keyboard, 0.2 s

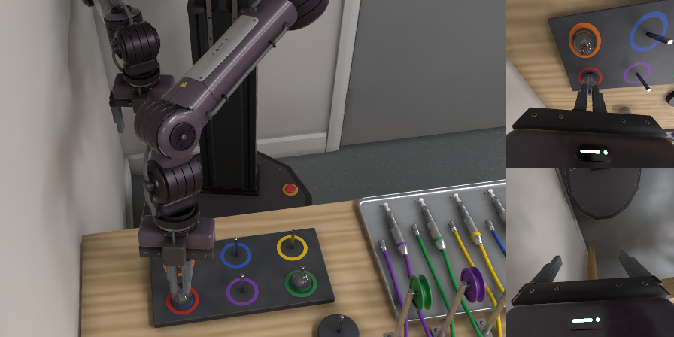R -206 906 941, 0 100 0, 100 0 -5, 110. L -115 887 558, -1 97 -26, 100 0 -5, 9. Camera 947, 0 74 67, 100 0 0

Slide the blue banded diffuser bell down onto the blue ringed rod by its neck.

L> r7 x2
